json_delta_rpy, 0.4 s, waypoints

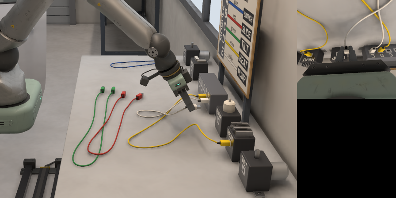R 656 -206 74, 50 1 -87, -3 100 0, 16. Base. Camera 410 -1505 643, 8 92 -39, 100 -8 3

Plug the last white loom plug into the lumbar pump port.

{"arm": {"position": {"x": 29.6, "y": -39.5, "z": -24.9}, "rotation": {"roll": 0.0, "pitch": -0.7, "yaw": -1.5}, "grip": 0.00}}
